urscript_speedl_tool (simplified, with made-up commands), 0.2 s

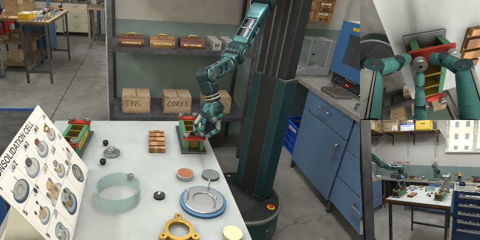R 139 601 1186, -21 97 12, -84 -24 48, 35, tips 0 -26 152, 23 13 152, -22 13 152. Base. Camera 1538, 3 42 91, 100 -7 0

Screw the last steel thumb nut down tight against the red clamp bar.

speedl(in_tool([-0.004, -0.002, 0.004, -0.01, 0.47, -1.88]), a=5)
rq_move(194)
set_thumb([0.000, 0.000, 0.000])
set_index([0.000, 0.000, 0.000])
set_middle([0.000, 0.000, 0.000])
set_base([0.000, 0.000, 0.00])
